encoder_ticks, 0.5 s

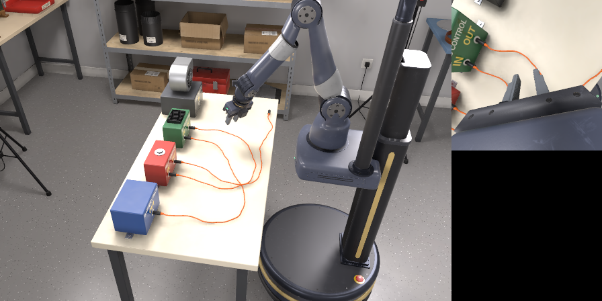R joints -4 28 115 -44 25 85, 453 -38 899, 31 -28 -91, -67 -74 0, 30. Torso joints 501. Camera 205 1328 1824, 15 -77 -62, -98 -20 1
2000,2372,3356,1543,2336,3016,30,501

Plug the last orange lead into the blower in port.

2195,2328,3425,1502,2340,3097,30,501
